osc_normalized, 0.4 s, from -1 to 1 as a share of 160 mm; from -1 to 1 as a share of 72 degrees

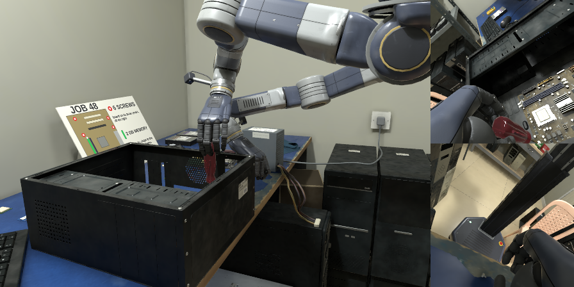R 483 -74 51, 0 0 -100, -100 2 0, 8, tips 18 31 106, 18 64 108, 6 44 74, -10 41 66, -21 39 60. L 514 115 191, 4 -6 -100, 25 -97 6, 24, tips 16 -28 124, 22 -68 125, 5 -66 125, -13 -62 121, -28 -64 109. Base. Camera 33 822 411, 53 -81 -24, -84 -55 -2

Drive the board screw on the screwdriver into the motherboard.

[0.000, 0.000, 0.000, 0.000, 0.000, 0.000, 0.82, 0.000, 0.000, 0.000, 0.000, 0.000, 0.000, 0.000, 0.000, 0.000, 0.000, 0.000, 0.000, 0.000, 0.000, 0.000, 0.003, 0.002, -0.009, 0.000, 0.000, 0.000, 0.82, 0.000, 0.000, 0.000, 0.000, 0.000, 0.000, 0.000, 0.000, 0.000, 0.000, 0.000, 0.000, 0.000, 0.000, 0.000, 0.000, 0.000, 0.000]
